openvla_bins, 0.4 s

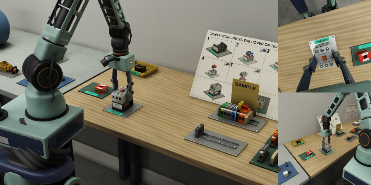R -68 7 1916, 3 89 45, -82 -24 52, 56. Base. Camera 1713, -2 -89 -45

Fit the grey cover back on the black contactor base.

128 124 126 128 128 128 86 128 128 128
